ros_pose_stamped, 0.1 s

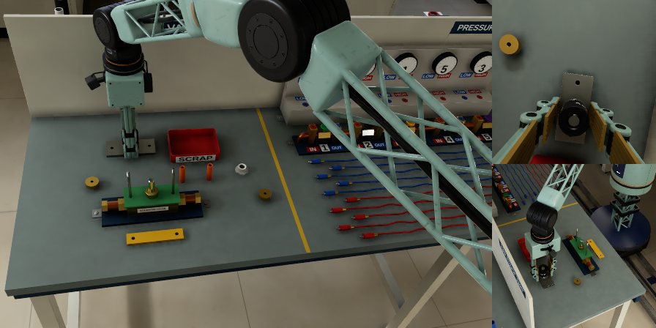R 910 576 26, 0 0 -100, 100 0 0, 53. Camera 5 567 876, 66 -23 -71, -21 -97 12
pose: {position: {x: 0.9104, y: 0.5762, z: 0.0256}, orientation: {x: -0.709, y: -0.706, z: 0.000, w: 0.000}}
gripper: {position: 0.0532}

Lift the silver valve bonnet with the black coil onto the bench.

pose: {position: {x: 0.9103, y: 0.5762, z: 0.0246}, orientation: {x: -0.709, y: -0.705, z: 0.000, w: 0.000}}
gripper: {position: 0.0675}
